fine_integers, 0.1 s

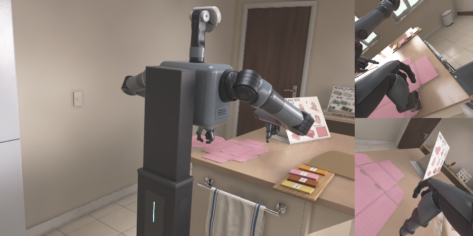R 645 -98 89, 1 -3 -100, 99 15 0, 49, tips 17 -9 123, 26 70 109, 6 44 75, -13 40 67. L 366 147 58, -1 0 -100, -15 99 0, 11, tips 17 -25 108, 25 -61 109, 6 -44 75, -13 -41 67. Base. Camera -1009 -811 557, 74 63 -22, 65 -75 5
64490,-9846,8911,20288,23638,-311,4944,1688,-882,12315,2611,7043,10914,560,4380,7488,-1313,4047,6668,36607,14712,5792,2356,-31206,-60,1117,1731,-2472,10796,2522,-6101,10911,560,-4378,7506,-1312,-4052,6718,0,0,0

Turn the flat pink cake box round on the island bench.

67465,-7617,8376,20153,23914,-109,4732,1700,-889,12325,2612,6549,10914,560,4401,7480,-1293,4049,6658,36614,14646,5114,2352,-31213,-57,548,1735,-2871,10794,2472,-5601,10911,560,-4377,7495,-1297,-4054,6707,0,-1,0
